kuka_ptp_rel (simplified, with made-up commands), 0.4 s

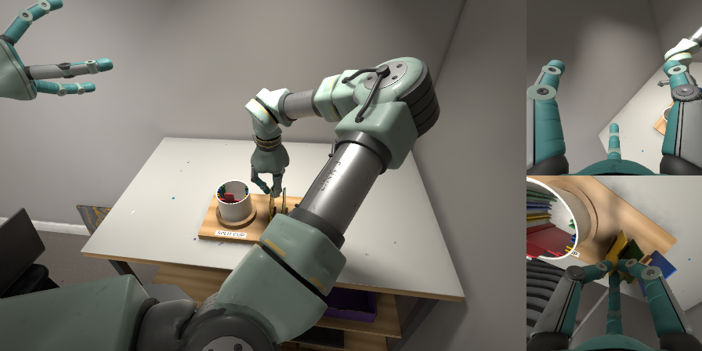R joints -52 130 39 105 -93 78 -52, 469 -339 138, 0 0 -100, -33 -94 0, 8, tips 0 -11 147, 10 6 147, -11 7 147. L joints 98 34 -55 124 -141 65 -57, 486 -26 527, 61 -79 -7, -79 -61 -3, 142, tips 0 82 147, 71 -41 147, -71 -41 147. Torso joints 380. Camera -64 -255 672, 74 -9 -66, -18 -98 -6

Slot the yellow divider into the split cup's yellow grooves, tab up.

R: PTP_REL {A1 4.50, A2 0.66, A3 -0.20, A4 -1.05, A5 2.36, A6 4.31, A7 -2.57}
R: GRIP(1.7)
R: SET_thumb({thumb_x 0.0, thumb_y -2.4, thumb_z -0.8})
R: SET_index({index_x 1.6, index_y 0.6, index_z 0.2})
R: SET_middle({middle_x 5.5, middle_y -3.7, middle_z -0.2})
L: PTP_REL {A1 0.02, A2 0.02, A3 0.02, A4 0.05, A5 -0.01, A6 0.03, A7 0.03}
